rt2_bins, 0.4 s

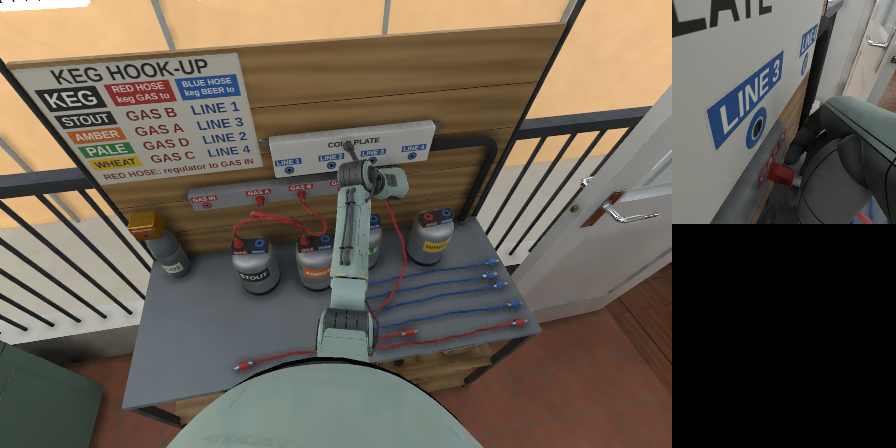R 782 -202 267, 48 7 -88, 15 -99 1, 14, tips 22 33 129, 23 80 130, 8 52 89, -14 48 80. Base. Camera 106 -7 953, 63 -5 -78, -9 -100 0

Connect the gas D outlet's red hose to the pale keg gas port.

0 118 127 171 128 128 128 224 128 128 128 128 128 128 128 128 128 128 128 128 128 128 128
